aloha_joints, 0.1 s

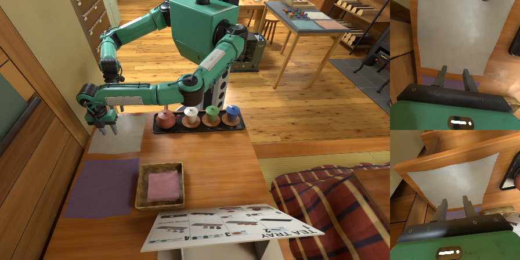R joints 71 26 -76 96 -115 70 19, 651 -4 94, 30 35 -89, -75 66 0, 38. L joints 83 16 -84 58 82 -89 -89, 749 111 94, -1 0 -100, -76 65 1, 40. Torso joints 531. Base. Camera 837 745 725, -46 -45 -76, -72 69 2
[1.443, 0.284, -1.475, 1.021, 1.433, -1.562, -1.549, 0.37, 1.239, 0.453, -1.333, 1.668, -2.012, 1.222, 0.327, 0.35, 0.531, 0.000, 0.000, 0.000]

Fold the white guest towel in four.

[1.415, 0.281, -1.486, 1.008, 1.419, -1.528, -1.556, 0.37, 1.210, 0.448, -1.349, 1.652, -2.040, 1.191, 0.324, 0.35, 0.531, 0.000, 0.000, 0.000]
